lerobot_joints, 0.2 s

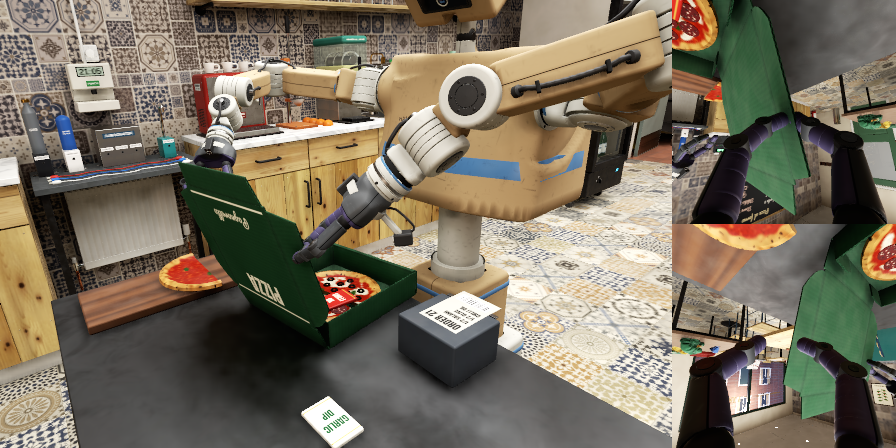R joints 109 63 -111 107 -34 6 5, 507 -259 214, 52 53 -66, -70 71 3, 32, tips 0 -27 145, 0 21 145. L joints 113 39 -118 114 -27 -12 27, 495 105 216, 52 -55 -66, 71 70 -2, 0, tips 0 14 145, 0 -2 146. Torso joints 548. Base. Camera 784 592 465, -55 -76 -35, -80 60 -4
{"right_j1.pos": 108.7, "right_j2.pos": 63.2, "right_j3.pos": -110.9, "right_j4.pos": 107.4, "right_j5.pos": -34.3, "right_j6.pos": 6.0, "right_j7.pos": 4.8, "right_grip.pos": 25, "right_thumb_x.pos": 0.0, "right_thumb_y.pos": -27.1, "right_thumb_z.pos": 145.1, "right_index_x.pos": 0.0, "right_index_y.pos": 21.5, "right_index_z.pos": 145.0, "left_j1.pos": 113.0, "left_j2.pos": 39.2, "left_j3.pos": -117.7, "left_j4.pos": 114.1, "left_j5.pos": -27.2, "left_j6.pos": -12.0, "left_j7.pos": 26.8, "left_grip.pos": 0, "left_thumb_x.pos": 0.0, "left_thumb_y.pos": 13.5, "left_thumb_z.pos": 144.6, "left_index_x.pos": 0.0, "left_index_y.pos": -2.4, "left_index_z.pos": 145.9, "t1.pos": 547.6, "forward.pos": 0.0, "left.pos": 0.0, "turn_left.pos": 0.0}

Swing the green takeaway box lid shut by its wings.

{"right_j1.pos": 108.6, "right_j2.pos": 63.1, "right_j3.pos": -110.9, "right_j4.pos": 107.4, "right_j5.pos": -34.3, "right_j6.pos": 5.8, "right_j7.pos": 4.9, "right_grip.pos": 33, "right_thumb_x.pos": 0.0, "right_thumb_y.pos": -29.2, "right_thumb_z.pos": 146.0, "right_index_x.pos": 0.0, "right_index_y.pos": 28.6, "right_index_z.pos": 146.5, "left_j1.pos": 113.0, "left_j2.pos": 39.1, "left_j3.pos": -117.7, "left_j4.pos": 114.3, "left_j5.pos": -27.4, "left_j6.pos": -12.6, "left_j7.pos": 27.1, "left_grip.pos": 0, "left_thumb_x.pos": 0.0, "left_thumb_y.pos": -7.7, "left_thumb_z.pos": 133.6, "left_index_x.pos": 0.0, "left_index_y.pos": 27.7, "left_index_z.pos": 125.9, "t1.pos": 547.6, "forward.pos": 0.1, "left.pos": 0.1, "turn_left.pos": 0.0}
